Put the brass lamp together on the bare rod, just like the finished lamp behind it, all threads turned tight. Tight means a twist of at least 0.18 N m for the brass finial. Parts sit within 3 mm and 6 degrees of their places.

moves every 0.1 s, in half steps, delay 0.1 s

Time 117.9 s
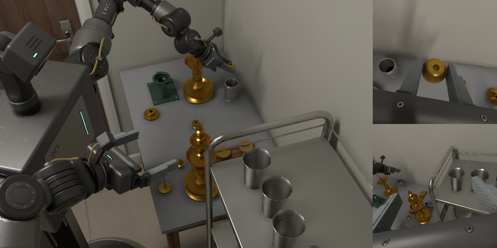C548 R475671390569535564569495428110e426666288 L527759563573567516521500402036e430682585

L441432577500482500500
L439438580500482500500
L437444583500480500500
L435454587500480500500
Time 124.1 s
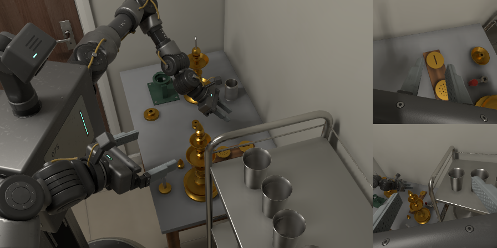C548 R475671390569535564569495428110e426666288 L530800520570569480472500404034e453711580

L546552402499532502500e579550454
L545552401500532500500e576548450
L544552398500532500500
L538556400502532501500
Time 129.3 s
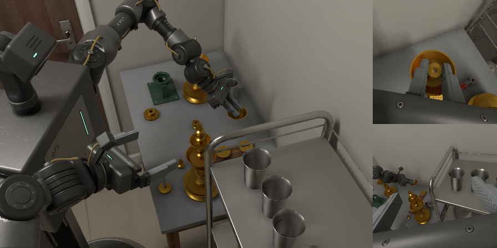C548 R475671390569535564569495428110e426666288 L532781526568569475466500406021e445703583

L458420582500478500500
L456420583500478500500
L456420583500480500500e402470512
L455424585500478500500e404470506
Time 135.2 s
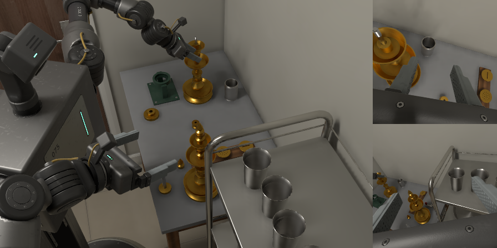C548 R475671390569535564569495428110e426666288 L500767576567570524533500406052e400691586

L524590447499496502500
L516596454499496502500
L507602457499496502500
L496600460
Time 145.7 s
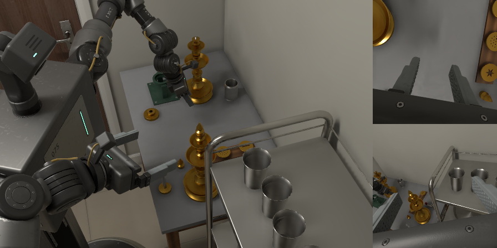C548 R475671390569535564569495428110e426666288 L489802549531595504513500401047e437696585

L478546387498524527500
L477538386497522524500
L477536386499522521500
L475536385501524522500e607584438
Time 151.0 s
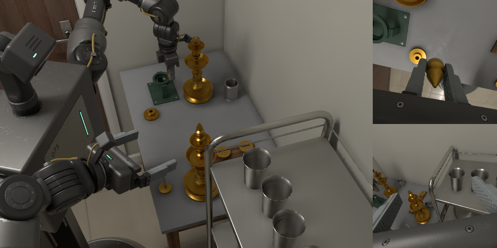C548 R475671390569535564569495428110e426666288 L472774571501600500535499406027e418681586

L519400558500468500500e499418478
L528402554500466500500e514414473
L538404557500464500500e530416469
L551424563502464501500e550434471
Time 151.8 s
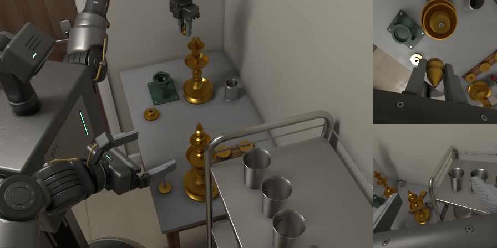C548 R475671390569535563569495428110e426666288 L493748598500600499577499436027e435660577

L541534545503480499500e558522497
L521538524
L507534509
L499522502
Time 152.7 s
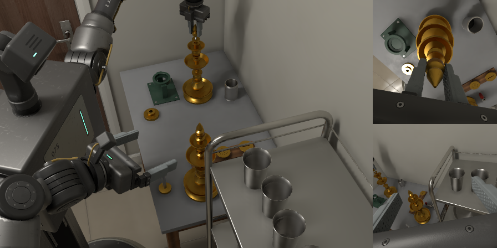C548 R475671390569535564569495428110e426666288 L497755603500600500581500441027e443666577

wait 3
L499498497
hold
L499502497
L498506499
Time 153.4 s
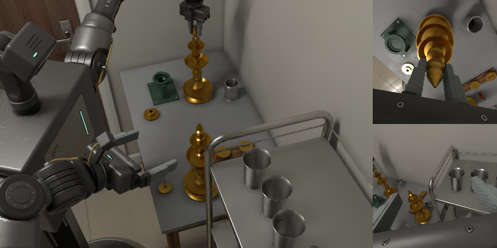C548 R475671390569535564569495428110e426666288 L497755602500600500581500441027e443666577

L498510499
L500508500
L500508500
L500508500
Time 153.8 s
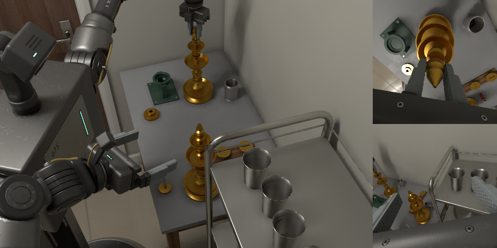C548 R475671390569535564569495428110e426666288 L497757603500600500581500441027e443667578

L498508499
L499508497
L498508499
L498498499
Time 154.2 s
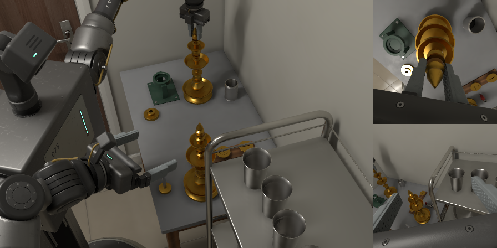C548 R475671390569535564569495428110e426666288 L497759603500600500581500441027e443668578

hold
hold
hold
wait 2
L498500499500538500500
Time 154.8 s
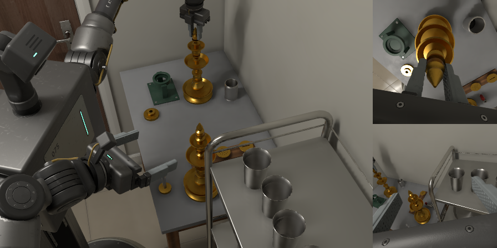C548 R475671390569535564569495428110e426666288 L497759603500600500581500441027e443668578

L498500499500578500500
L498500499500598500500
L498500499500602500500
L498500499499604502500
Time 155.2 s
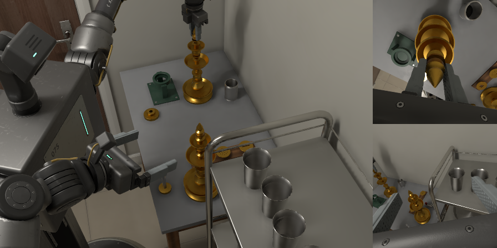C548 R475671390569535564569495428110e426666288 L497759603501600500534500406027e444663576

L498500499499604502500
L498500499500602500500
L498500499500602500500
L498500499500602500500
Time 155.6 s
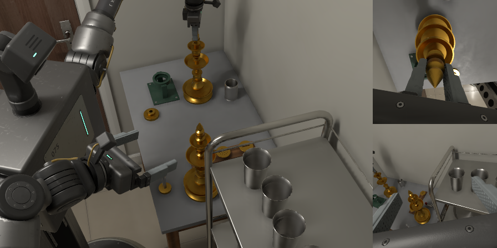C548 R475671390569535564569495428110e426666288 L497759603500600500473500404027e448658572

L498500499499604502500
L499500497499602502500
L499500497500596500500
L499500497500562500500
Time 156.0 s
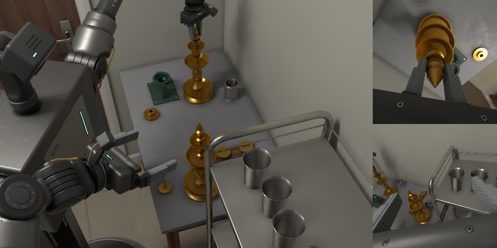C548 R475671390569535564569495428110e426666288 L497759603500600500417500444027e451654568

L499500497499528502500
hold
hold
L499500497500498500511
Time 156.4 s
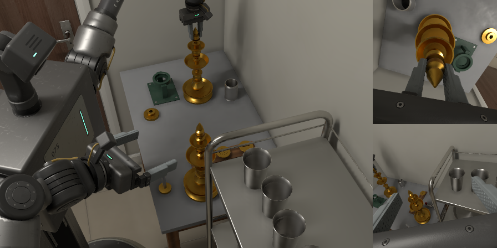C548 R475671390569535564569495428110e426666288 L497759603500600500408500462027e452654568

hold
hold
hold
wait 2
L500500500500492500500
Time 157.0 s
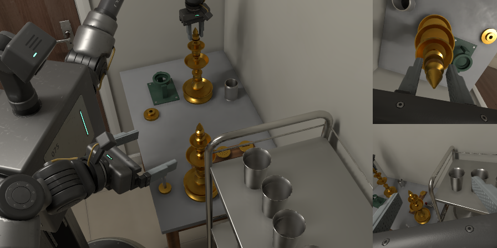C548 R475671390569535564569495428110e426666288 L497759602500600500408500462038e452654568

L500500500500456500500
L499500502500418500500
L500500500500394500500
L498500499500388500500
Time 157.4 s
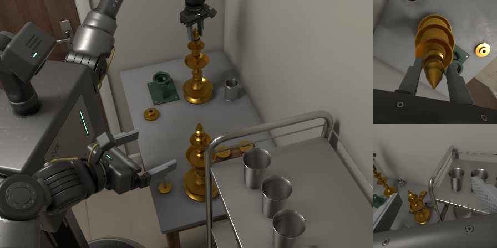C548 R475671390569535564569495428110e426666288 L497759602500600500435500424038e450656570

L500500500500390500500
L500500500500388500500
L500500500500388500500
L500500500500388500500
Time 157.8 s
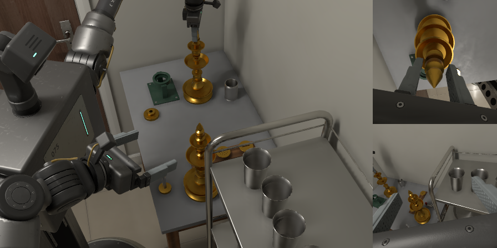C548 R475671390569535564569495428110e426666288 L497759602500600500506500400038e446661574

L500500500500390500500
L498500499500388500500
L498500499500388500500
L500498500502390501500
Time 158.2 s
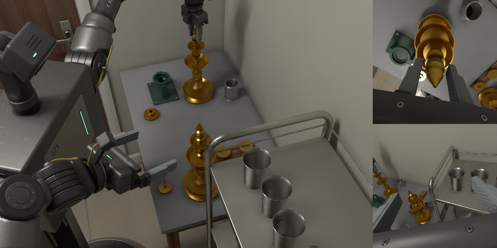C548 R475671390569535564569495428110e426666288 L496759602501600500574499433038e443666578

L500500500502390501500
L500500500500388500500e495520509
L500500500500388500500
L500500500500388500500e502504501
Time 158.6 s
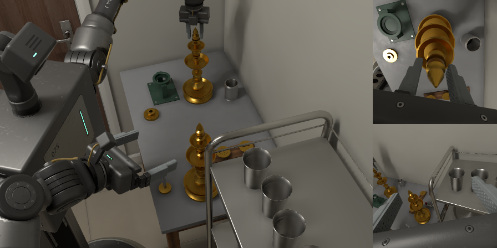C548 R475671390569535564569495428110e426666288 L497759603500600500600500503038e442671580

L498500499500388500500e503498499
L500498500500388500500e501498498
L501500498500388500500e501498498
L500500500500388500500e503500499
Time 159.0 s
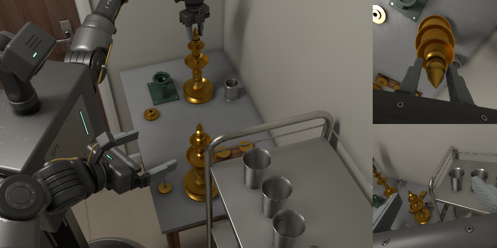C548 R475671390569535564569495428110e426666288 L497759602500600500563500578038e442671579

L500500500500388500500e500500500
L498500499500390500500e500500500
L498500499500390500500e500502500
L500498500500388500500e501498498
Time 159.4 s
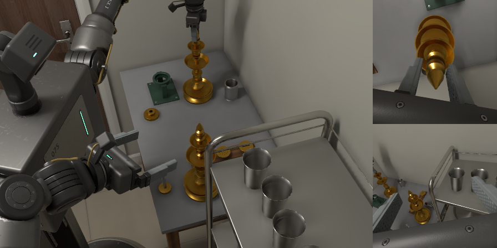C548 R475671390569535564569495428110e426666288 L496759603500600500501500600038e442671579

L500500500500388500500e500502500
L500500500500396500500e500498500
L500500500500430500500
L500500500500470500500
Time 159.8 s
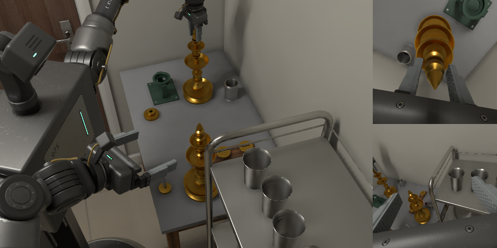C548 R475671390569535564569495428110e426666288 L497759603500600500439500579038e442671579

hold
L500500500500500500462
hold
hold
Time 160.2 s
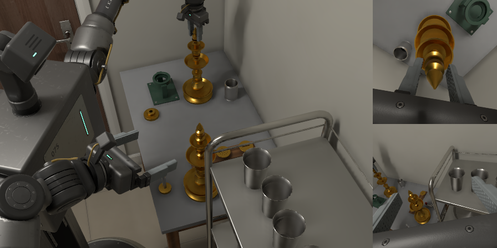C548 R475671390569535564569495428110e426666288 L497759603499600500436500577028e443671580

hold
L498500499500508500500
L498500499500546500500
L498500499500588500500
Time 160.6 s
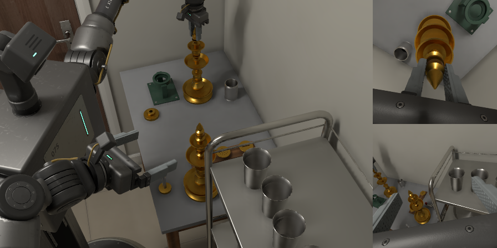C548 R475671390569535564569495428110e426666288 L497759603500600500445500584028e443670579

L498500499500612500500e509466485
L500500500500618500500
L499500497500618500500
L499500497500618500500
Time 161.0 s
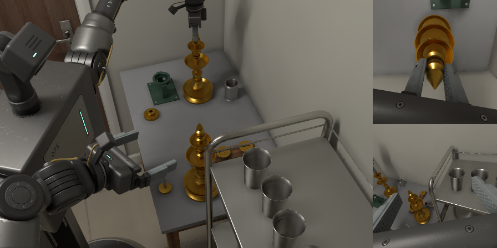C548 R475671390569535564569495428110e426666288 L497759603500600500531500595028e444664576

L499500497500618500500
L499500497500618500500
L499500497500620500500
L499500497500620500500e524468475
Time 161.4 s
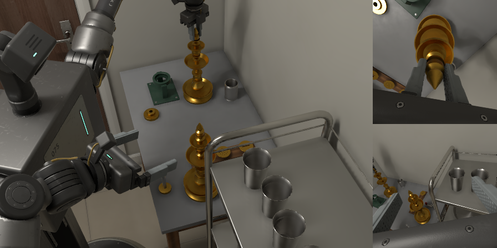C548 R475671390569535564569495428110e426666288 L497759603501600500586499552028e447659573

L499500497499618502500
L498500496502618501500
L498498496500618500500
L498498496499618502500
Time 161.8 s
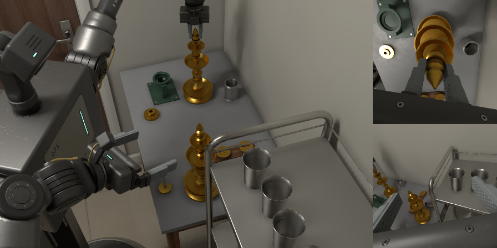C548 R475671390569535564569495428110e426666288 L497759603501600500596499473028e452654568

L498498496499618502500
L498498496500618500500
L498498496500618500500
L498498496500618500500
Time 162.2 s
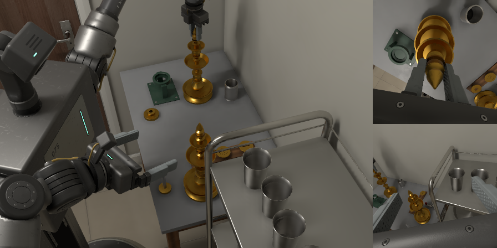C548 R475671390569535564569495428110e426666288 L497759603501600500547499412028e457651564

L498498496500618500500
L497498498502618501500
L497498498502620501500
L497498498501618503500
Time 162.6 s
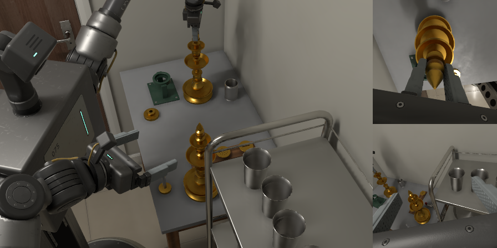C548 R475671390569535564569495428110e426666288 L497760603501600500468500405028e462650559

L497498498501618503500
L497498498500618500500e539504474
L497498498500618500500
L498498499500610500500
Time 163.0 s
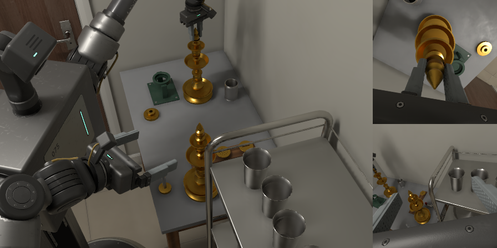C548 R475671390569535564569495428110e426666288 L497760602500600500405500468028e469650554

L498498499500572500500
L498498499500532500500
hold
hold
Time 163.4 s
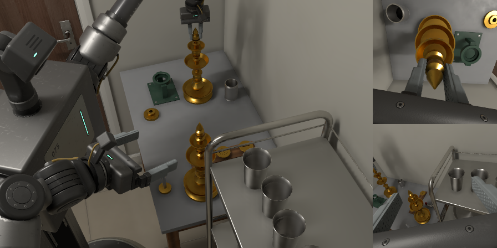C548 R475671390569535564569495428110e426666288 L497760602500600500400500490028e472651553

L498498499500500500511
hold
hold
hold
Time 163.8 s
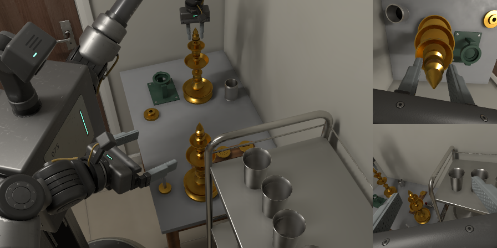C548 R475671390569535564569495428110e426666288 L497759602500600500400500490039e472651553

L500500500500492500500
L500500500500454500500
L500500500500414500500
L500500500500388500500
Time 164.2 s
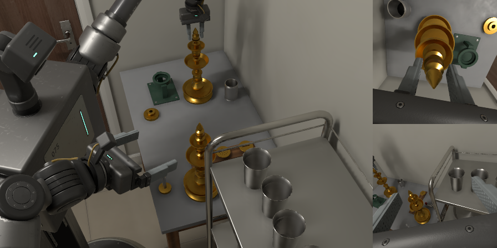C548 R475671390569535564569495428110e426666288 L497759602500600500411500454039e469650554

L498500499500384500500
L498500499500382500500
L500500500500384500500
L500500500500382500500
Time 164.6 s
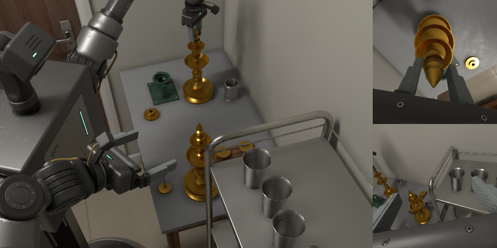C548 R475671390569535564569495428110e426666288 L497759602500600500463500407039e463650559

L500500500500384500500
L500500500500384500500
L500500500500384500500
L500500500500382500500
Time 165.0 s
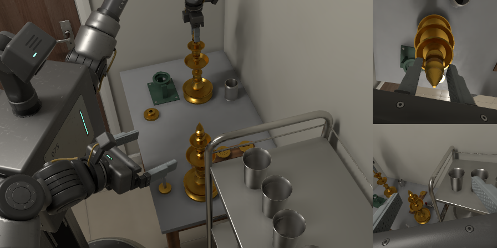C548 R475671390569535564569495428110e426666288 L497759602501600500542499409039e457651564

L500500500500384500500
L500500500500382500500e481512517
L500500500500384500500
L500498500502384501500
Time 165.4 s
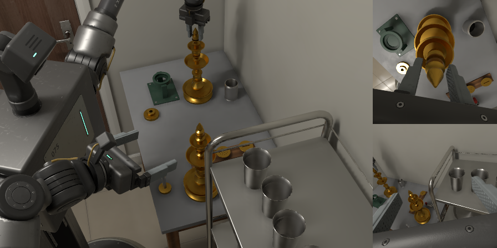C548 R475671390569535564569495428110e426666288 L497760602501600500594499467039e452653568

L500498500500384500500
L498500499500382500500
L498502499500384500500
L500500500500384500500
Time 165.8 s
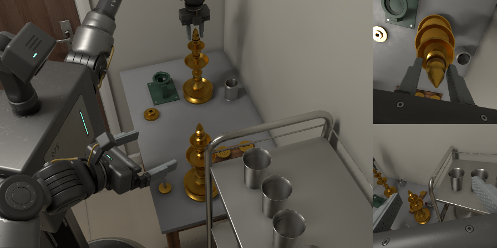C548 R475671390569535564569495428110e426666288 L497759602501600501589499546039e447658572

L499500502500384500500
L500500500500382500500
L500500500500382500500
L500500500500384500500e492526514
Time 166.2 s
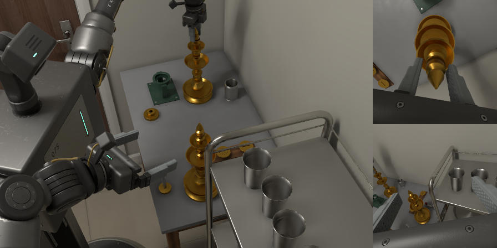C548 R475671390569535564569495428110e426666288 L497759603500600501529499596039e444664576

L498500499500390500500
L500500500500428500500
hold
hold
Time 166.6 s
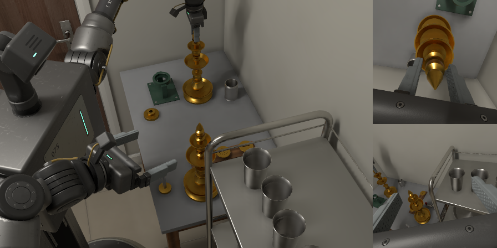C548 R475671390569535564569495428110e426666288 L497760603500600501477499597039e443668578

L499500497500500500462
hold
hold
hold
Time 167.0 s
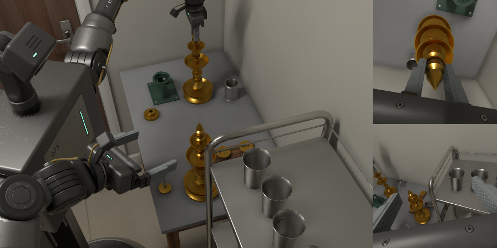C548 R475671390569535564569495428110e426666288 L497760603500600501477499597028e443668578

L501498498500508500500
L501498498500546500500
L501498498500588500500
L501500498499612502500
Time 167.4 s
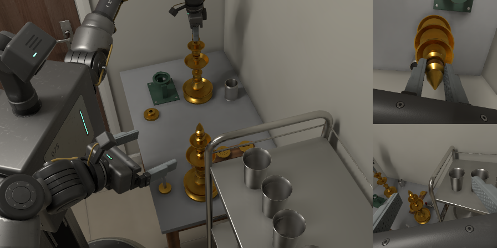C548 R475671390569535564569495428110e426666288 L497760603500600501506499600028e444666577

L501500498499616502500
L499498497499618502500e517466480
L499498497500618500500
L499498497499620502500
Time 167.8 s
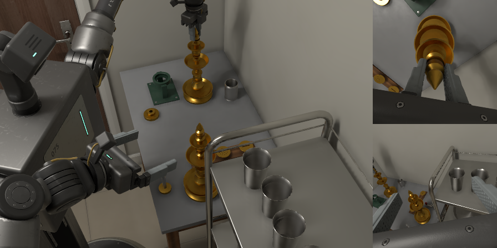C548 R475671390569535564569495428110e426666288 L497760603500600501576499565028e447660574

L500498496499618502500
L500498496499618502500
L499498495499620502500
L499498495499618502500e527476474
